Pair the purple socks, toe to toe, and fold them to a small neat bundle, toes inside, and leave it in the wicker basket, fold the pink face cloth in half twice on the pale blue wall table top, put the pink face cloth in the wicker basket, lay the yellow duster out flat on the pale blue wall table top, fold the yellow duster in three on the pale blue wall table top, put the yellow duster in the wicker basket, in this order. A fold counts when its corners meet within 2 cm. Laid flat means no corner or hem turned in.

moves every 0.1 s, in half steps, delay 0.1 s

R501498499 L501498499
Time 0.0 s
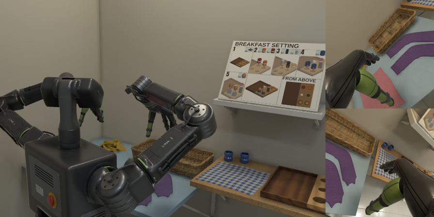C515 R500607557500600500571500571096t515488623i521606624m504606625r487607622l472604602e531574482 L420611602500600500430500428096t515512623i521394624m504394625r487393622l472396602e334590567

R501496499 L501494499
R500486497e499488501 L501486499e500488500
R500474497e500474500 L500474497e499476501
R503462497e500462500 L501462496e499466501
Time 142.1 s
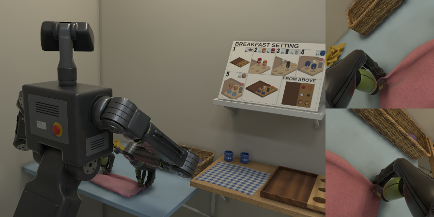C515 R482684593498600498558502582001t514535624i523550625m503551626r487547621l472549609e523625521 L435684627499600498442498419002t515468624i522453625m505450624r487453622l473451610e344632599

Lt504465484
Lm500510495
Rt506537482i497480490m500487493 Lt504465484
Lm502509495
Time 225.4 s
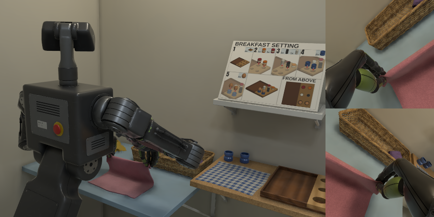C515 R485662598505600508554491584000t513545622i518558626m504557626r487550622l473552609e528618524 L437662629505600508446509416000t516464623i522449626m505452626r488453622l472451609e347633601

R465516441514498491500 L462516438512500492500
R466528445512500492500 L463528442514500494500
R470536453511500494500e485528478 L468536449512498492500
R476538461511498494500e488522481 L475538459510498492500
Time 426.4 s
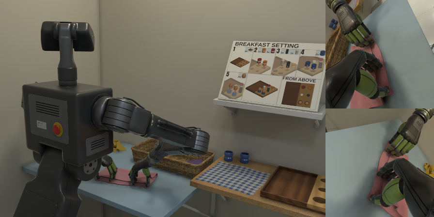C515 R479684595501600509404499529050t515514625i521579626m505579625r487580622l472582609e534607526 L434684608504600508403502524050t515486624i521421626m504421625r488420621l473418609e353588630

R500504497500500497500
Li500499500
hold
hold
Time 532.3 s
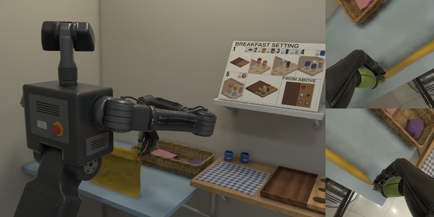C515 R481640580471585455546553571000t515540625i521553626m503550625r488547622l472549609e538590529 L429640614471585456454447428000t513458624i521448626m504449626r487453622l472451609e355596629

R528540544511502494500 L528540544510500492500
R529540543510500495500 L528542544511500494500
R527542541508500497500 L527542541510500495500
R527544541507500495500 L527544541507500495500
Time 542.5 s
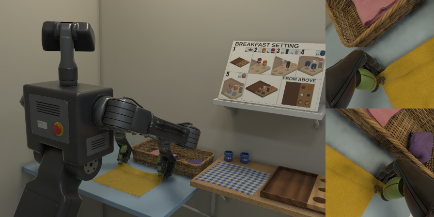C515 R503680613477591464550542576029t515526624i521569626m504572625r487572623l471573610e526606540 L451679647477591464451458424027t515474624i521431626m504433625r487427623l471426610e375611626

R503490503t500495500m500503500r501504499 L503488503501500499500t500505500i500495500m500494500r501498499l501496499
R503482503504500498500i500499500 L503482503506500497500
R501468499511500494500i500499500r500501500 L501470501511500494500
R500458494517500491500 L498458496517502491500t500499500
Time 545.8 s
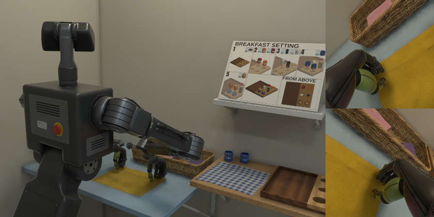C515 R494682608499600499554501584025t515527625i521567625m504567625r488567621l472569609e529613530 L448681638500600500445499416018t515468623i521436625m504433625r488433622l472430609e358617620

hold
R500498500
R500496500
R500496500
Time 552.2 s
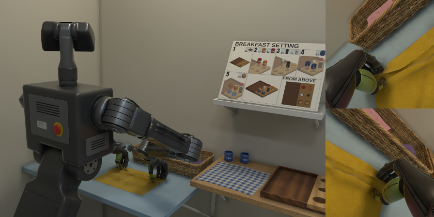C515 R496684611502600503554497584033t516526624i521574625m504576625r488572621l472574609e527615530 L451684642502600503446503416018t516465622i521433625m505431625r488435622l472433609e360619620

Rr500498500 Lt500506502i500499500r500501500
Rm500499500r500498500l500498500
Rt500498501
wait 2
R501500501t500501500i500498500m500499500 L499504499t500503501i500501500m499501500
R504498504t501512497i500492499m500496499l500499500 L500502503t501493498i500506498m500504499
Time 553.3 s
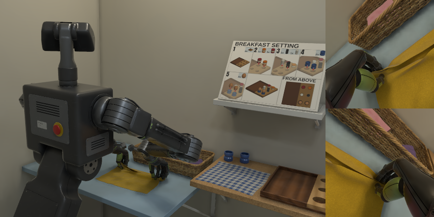C515 R497685612502600503554497584002t517546618i521560623m504566623r488567621l472569609e527615530 L451684643501600502446503416001t517455619i521440623m504437623r488436622l472434609e361619620

R503496506t502511496i500488497m500495500r500496500l500496500 Li499512496m500504499r500503500l500503500
R503498506t502511495i500486495m500495499r500496500l500495500 Lt501486493i499512496r500503500l500503500
R502498504t501510496i500486496m500495500r500496500l500496500 Lt501488495i500511497r500503500
R501498501t501507497i500488496r500496500l500496500 Lt501491497i500509498m500503500l500502500
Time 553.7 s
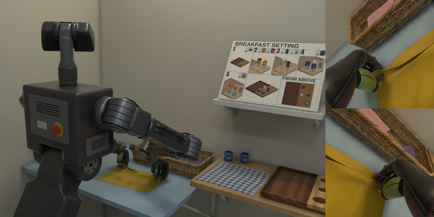C515 R498684614502600503554497584000t517551617i521561624m504561623r488562621l472563609e527614531 L452684643501600503446503416000t517454620i520439624m504439623r488440622l472438609e361619620

Rt500504499i500490497 Lt500493498i500508498m500502500
Rt500501501i499492498r500497500l500497500 Lt500495498i500507498r500502500l500502500
Rt499496503i499494499m500500501 Lt499498500i500505499m500501500
Rt499494504i500496499r500498500l500498500 Lt499502501i500504500
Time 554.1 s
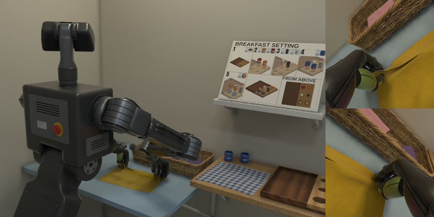C515 R498684614502600503554496584000t517551618i521559625m504558624r488558622l472560609e527614531 L452684643502600503446503416000t517455621i521440624m504440624r488442622l472440609e361619620

Rt499493503i500497499r500498500l500498500 Lt499503502i500502500m500500501
Rt500494502i500499500r500498500l500498500 Lt499503501r500501500l501501500
Rt500495502i500501501 Lt499503501r500502500
Rt500496502m500501501 Lt499504501l500502500
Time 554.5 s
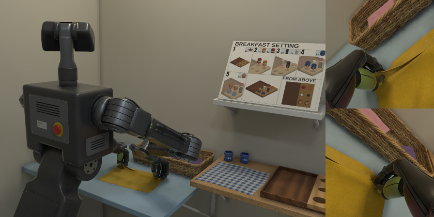C515 R498684614502600503554496584000t515544622i521557624m504558624r488556622l472557609e527614531 L452684644502600503446503416002t516457622i521441625m504440625r488443622l472441609e361619620

Rt500497501 Li500500501l500501500
R500500497r500499500l500499500 Lt499504501
Lt500504501i500499500
Rr500499500
Rt500499500 Lt500503501i500499500
hold
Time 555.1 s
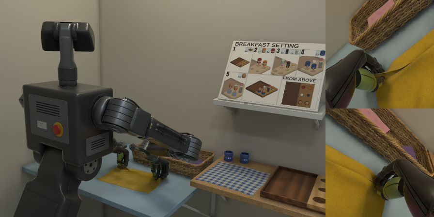C515 R498684614502600503554496584004t515539623i521558625m504559625r488554621l472556609e527614531 L452684644502600503446503416005t515460623i521441625m504440625r488445622l473442609e361619620

Rt500499501
L501496501
Ri500501500 L506488505497500500500
L509482511496500502500
L510480512496500502500
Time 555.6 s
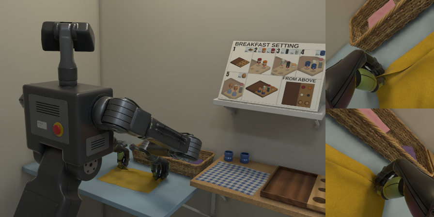C515 R498684614502600503554496584005t515538624i521558625m504558625r488554621l472556609e527614531 L453682645501600501446501416007t515463624i521441625m504440625r488445622l473442609e362618621

L509480511t500505500i500498500m500499500r500494500l500494500
L507480507t500505500
L506486503t500504500
hold
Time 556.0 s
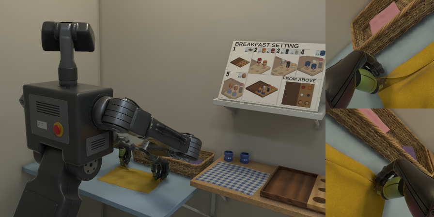C515 R498684614502600503554496584005t515538624i521558625m504558625r488554621l472556609e527614531 L454679647500600500446500416013t515467624i521439625m504439625r488440622l473437609e364616622

hold
R500498497
hold
L496502496
L491506495
L491510495
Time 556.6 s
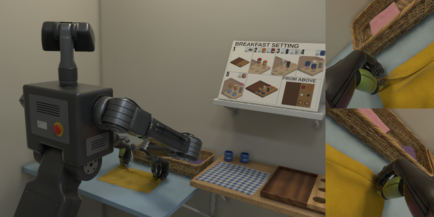C515 R498684614502600503554496584005t515538624i521558625m504559625r488554621l472556609e527614531 L454680647501600500446500416014t515468624i521439625m504439625r488439622l472437609e363617622

L494512497
L496508499
hold
L499498499
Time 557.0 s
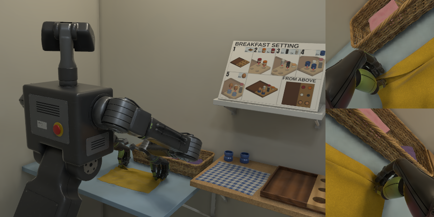C515 R498684614502600503554496584005t515538624i521558625m504559625r488554621l472556609e527614531 L453682647501600500446500416014t515468624i521439625m504439625r488439622l472437609e363617621

hold
Li500501500m500502500r500503500l500502500
Lt500497500i500504500m500504500r500506500l500505500
Lm500504500l500505500
Lt500497501i500504500m500505500r500506500l500505500
Lt500498501i500504500m500505500r500506500l500505500
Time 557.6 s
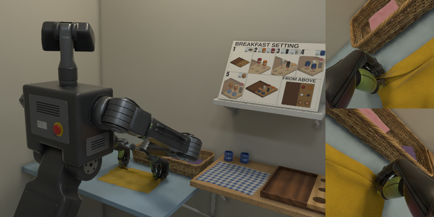C515 R498684614502600503554496584005t515538624i521558625m504559625r488554621l472556609e527614531 L453682647501600500446500416009t515466624i521442625m504442625r488444622l472441609e363617621

Lt500497500i500504500m500505500r500506500l500505500
Lt500495500i500505500m500505500r500506499l500505500
Lt500495500i500505500m500505500l500506500
Lt500495500i500505500m500505500
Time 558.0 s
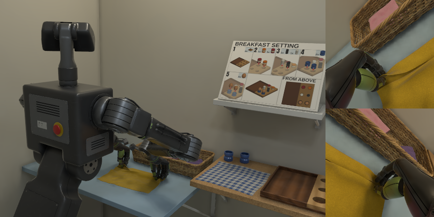C515 R498684614502600503554496584005t515538624i521558625m504559625r488554621l472556609e527614531 L453682647501600500446500416000t515462625i521447626m504449625r488452622l472447609e363617621

Lt500493500i500506499m500505500
Lt500492499
Lt500493498m501503499
Lt501479492i498513495m501507496
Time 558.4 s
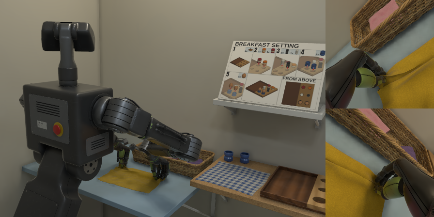C515 R498684614502600503554496584005t515538624i521558625m504559625r488554621l472556609e527614531 L453682647501600500446500416000t516461626i522448626m503451627r488453621l472451609e363617621

Lt503467484i497519491m502510494
Lt504461479i497523489m501511493
hold
hold
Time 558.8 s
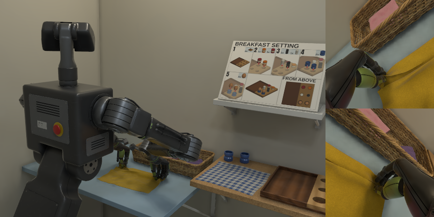C515 R498684614502600503554496584005t515538624i521558625m504559625r488554621l472556609e527614531 L453682647501600500446500416000t517460625i522448626m508451626r488453621l472451609e363617621

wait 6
R501488499t500499500 L501494499501500501500
R500478497t500494501i500504501m500504501r500506501l500506500 L503488500
R500474500t500488500i500510500m500510500r500508500l500510500 L504480501
R500476500499500501500t500485500i500512500m500512500r500512500l500512500 L506474503499500501500
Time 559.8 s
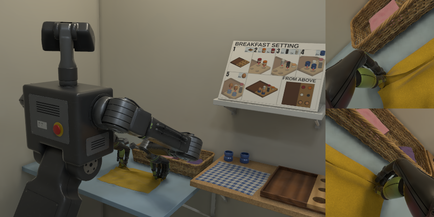C515 R498682614502600503554497584008t515537624i521559625m504560625r488555622l472557609e527614531 L453681647500600500446500416000t517460625i522448626m508451626r488453621l472451609e363617622

R500482500i500509500r500508499l500513500 L507468504
R500486500496500502500r500510500 L510466504
R500488500r500507500 L507470504
R500488500499500501500 L506474503
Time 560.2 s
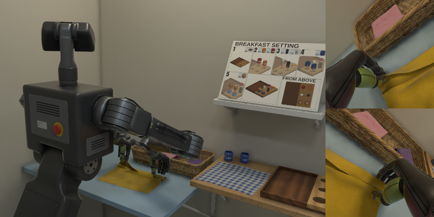C515 R498678614501600501554499584034t515523624i521571625m504571625r488567621l472572610e528612532 L455675648499600500446499416000t517460625i522448626m508451626r488453621l472451609e364615623

R500492497 L503482503
L501492499
hold
hold
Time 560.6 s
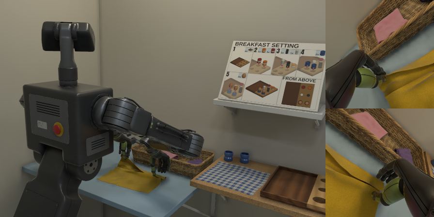C515 R498677614500600500554500584035t515522624i521571625m504572625r488572622l472574609e529611532 L455671649499600500446499416000t517460625i522448626m508451626r488453621l472451609e365614624

R497496500500496500500t500495500i500505500m500505500r500505500l500506500 L501488499501510499500
R494494503500492500500 L501478499504520496500
R492490506500488500500 L501470499504526496500
R490490508500486500500i500502500 L501468499504528496500
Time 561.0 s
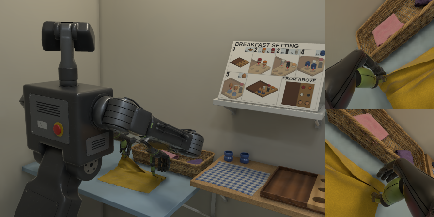C515 R498677615500600500551500586043t515518624i521576626m504576625r488576622l472579610e529611532 L456669649501600501438502422000t517460625i522448626m508451626r488453621l472451609e363612624

R492492506500486500500 L501468499504528496500e481472509
R492492506500488500500 L503470497504528496500
R493492505500490500500 L501474499504524496500
R494494503500492500500 L501480499503520497500
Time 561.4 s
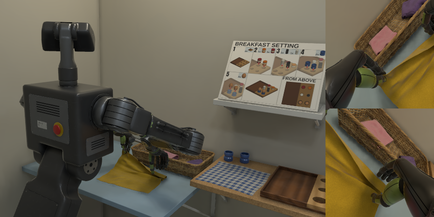C515 R496675617500600500542500591045t515517624i521577626m504577625r488577622l472580610e529609533 L457662649505600504422506437000t517460625i521448626m508451626r488453621l472451609e358607626

R497496500500494500500 L501488499
R500496497500498500500 L500494497
hold
R500498497 L500496497501500499500
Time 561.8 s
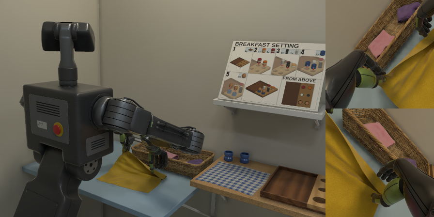C515 R495675617500600500539500592045t515517624i521577626m504577625r488577622l472580610e529608533 L457661649506600504419507442000t517460625i521448626m508451626r488453621l472451609e357605626

hold
hold
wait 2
L500500497
hold
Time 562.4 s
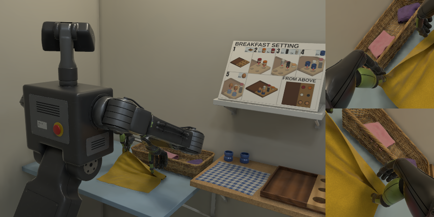C515 R495675617500600500539500592045t515517624i521577626m504577625r488577622l472580610e529609533 L457660649506600505419508442000t517460625i521448626m508451626r488453621l472451609e357605626

hold
hold
R495502512508500497500
R488508525515500495500e485510513
R488516525515500495500
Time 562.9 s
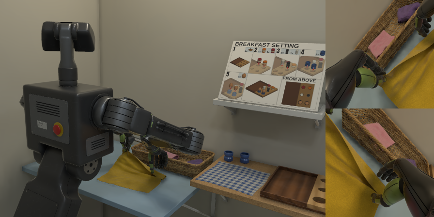C515 R495675619501600502539498592045t515517624i521577626m504577625r488577622l472580610e528609534 L457661649506600505419508442000t517460625i521448626m508451626r488453621l472451609e357605626

R495522517513500495500 L500498497
R497526506
R500524500504500498500
R501514499
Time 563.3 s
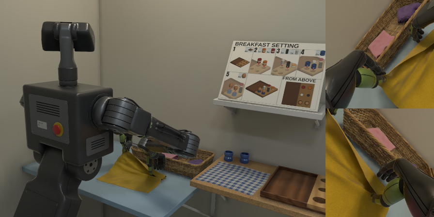C515 R494680623504599510539489592045t515517624i521577626m504577625r488577622l472580610e525613535 L457661649506600505419508442000t517460625i521448626m508451626r488453621l472451609e357605626

hold
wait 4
R501496499
hold
hold
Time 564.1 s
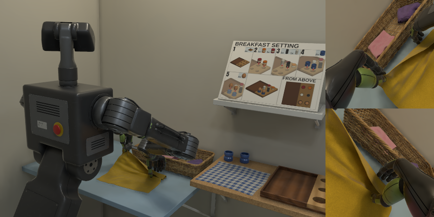C515 R494682624505599511539488591045t515517624i521577626m504577625r488577622l472580610e524614535 L457661649506600505419508442000t517460625i521448626m508451626r488453621l472451609e357605626

hold
R501498499500502500500t500513500i500488500m500488500r500488500l501489500
hold
R501498499499502501500t500512500i500487500m500488500r500488500l500490500
R503498497499502501500t501506498i500495499m500498499r500494500l500493500
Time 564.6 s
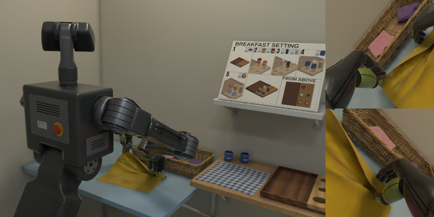C515 R494682624505599511539488591027t515526625i521568626m504568626r488568622l473571610e524614535 L457661649506600505419508442000t517460625i521448626m508451626r488453621l472451609e357605626

R504498498497502500500t502519494i499489497m500495498r500494500l500492500
R504498498497504500500t503529488i499484494m501492497r500495500l500493500
R503498500t503526488m501491497
R503500497499502501500t502516493r500497500l500497500
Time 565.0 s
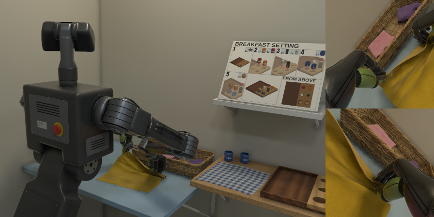C515 R495682624505599509542490590000t516543620i520557623m504560624r488560622l472562610e524614536 L457661649506600505419508442000t517460625i521448626m508451626r488453621l472451609e357605626

R504498496499502501500t502510496i500491497m500498500
R506498497499502501500t501506499i500492498m500499501r500498500l500498500
R507498498499504501500t501502500i500493499r500498500l500498500
R507498498t500499501i500494499m500500501r500497500l500497500
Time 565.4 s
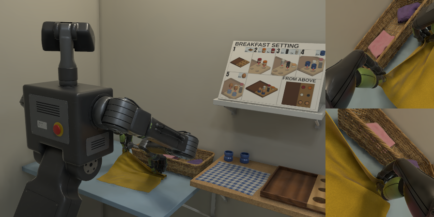C515 R496682623504600508543491590000t516547619i521558624m505557623r488557622l472559610e524614536 L457661649506600505419508442000t517460625i521448626m508451626r488453621l472451609e357605626

R507498495497502500500t500497502i500495499r500497500
R507498495497502500500t500496502i500497499r500497500l500498499
R506498497500502500500t500495502
Ri499499500l500499500
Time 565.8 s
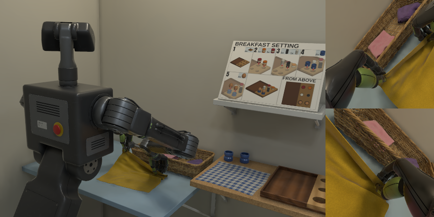C515 R497682623503600506545493589000t515543622i521557625m505557624r488554622l472556609e524614536 L457661649506600505419508442000t517460625i521448626m508451626r488453621l472451609e357605626

Rt500497501
Rt500497501i500501501m499501501
hold
Rm500500501r500499500l500499500
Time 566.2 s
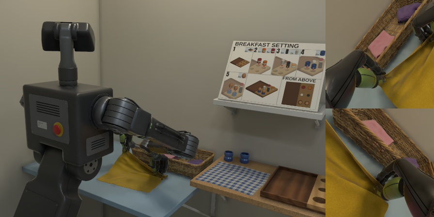C515 R497682623503600506545493589003t516539623i521556625m504557625r488553622l472555609e524614535 L457661649506600505419508442000t517460625i521448626m508451626r488453621l472451609e357605626

hold
R500498497m500499500
hold
R503498497
R508498494
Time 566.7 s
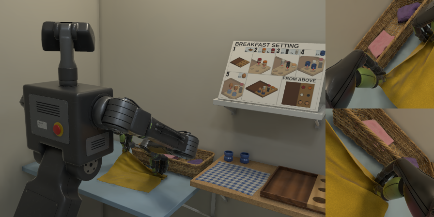C515 R497682623503600506545493589004t516538624i521557625m504557625r488552622l472554609e524614535 L457661649506600505419508442000t517460625i521448626m508451626r488453621l472451609e357605626

R511500491499502501500
R511500491
R512500492
R511500494499500501500
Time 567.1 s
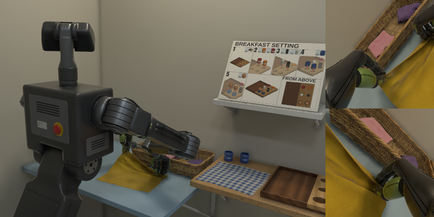C515 R500683622503600506546494588004t516538624i521557625m504557625r488552622l472554609e525614534 L457661649506600505419508442000t517460625i521448626m508451626r488453621l472451609e357605626

R508498494
R504496496500502500500
hold
R499498499500500500500
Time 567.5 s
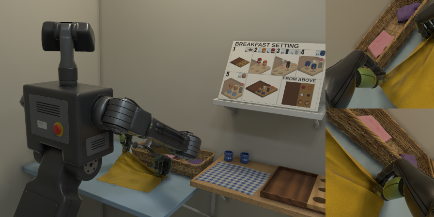C515 R501683621502600505547495588004t516538624i521557625m504557625r488552622l472554609e526613533 L457661649506600505419508442000t517460625i521448626m508451626r488453621l472451609e357605626

hold
Rt500507498i500496498m500498499
Rt502518493i499490496m500495497
Rt503528487i499485493m501492496
Rt504528486i499484493m501493497
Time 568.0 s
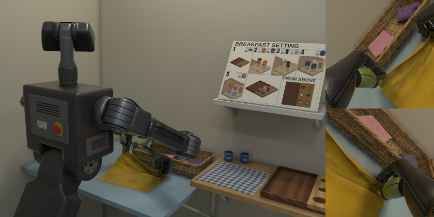C515 R501683621502600505547495588000t516542623i521554624m504555624r488552622l472554609e526613533 L457661649506600505419508442000t517460625i521448626m508451626r488453621l472451609e357605626

hold
Rt503526486m500493497r500499500l500499500
Ri496482493r500498500l500498500
Rt503525486
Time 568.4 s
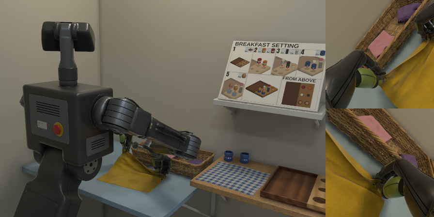C515 R501683621502600505547495588000t517546622i524555625m504552623r488552622l472554609e526613533 L457661649506600505419508442000t517460625i521448626m508451626r488453621l472451609e357605626

Ri494482492
Rm501494498r500499500l501499500
Rt503523487i490485493
Rm501493497
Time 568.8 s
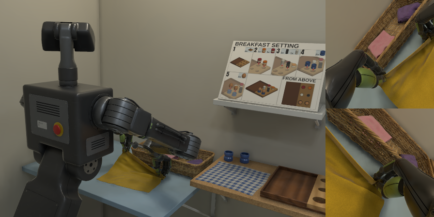C515 R501683621502600505547495588000t517548621i529553625m504553623r488550622l472552609e526613533 L457661649506600505419508442000t517460625i521448626m508451626r488453621l472451609e357605626

Ri493483492l500499500
Ri499479491
hold
hold
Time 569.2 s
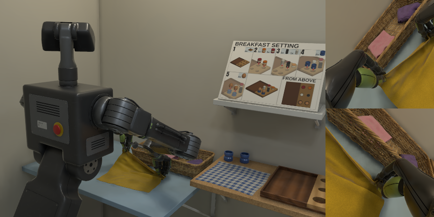C515 R501683621502600505547495588000t518548621i525556626m505553624r488549622l472551609e526613533 L457661649506600505419508442000t517460625i521448626m508451626r488453621l472451609e357605626

Rt501523487i493481491r500499500
hold
hold
R501476496500502500500 L500488497499494501500
R503454494e514476502 L499478499499488501500
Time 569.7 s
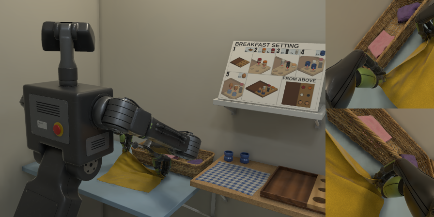C515 R501682621502600505547495588000t518548621i527555626m505552624r488548622l472551609e526613533 L456661649506600504419507442000t517460625i521448626m508451626r488453621l472451609e357605626

R504440493500504500500e517468502 L500470497499486501500
R504434490500506500500e517468502 L497468497499484501500
R502430491 L499466499500482503500
R504430493499504499500 L499464499500482503500
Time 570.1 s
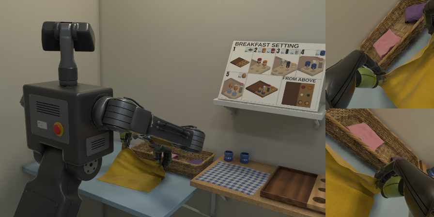C515 R502669620502600505550494586000t518548621i527555626m505552624r488548622l472551609e530607533 L456655649504600504426506433000t517460625i521448626m508451626r488453621l472451609e358604627

R506422497 L503456500500484500500
R506416500501504499500 L503452500500484500500
R506412500e510456509 L504446501501484499500
R506412500501502499500 L504442504503484500500
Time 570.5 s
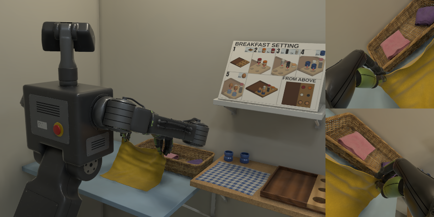C515 R503652620503600505552494585000t518548621i527555626m505552624r488548622l472551609e533601533 L456645650504600504436506424000t517460625i521448626m508451626r488453621l472451609e360602628

R507410504504504498500 L503438506503486500500
R507414507 L506438505504488498500
R507424507503502497500 L507442507504492498500e517476511
R506436508503500497500 L509444511504494498500e515474511
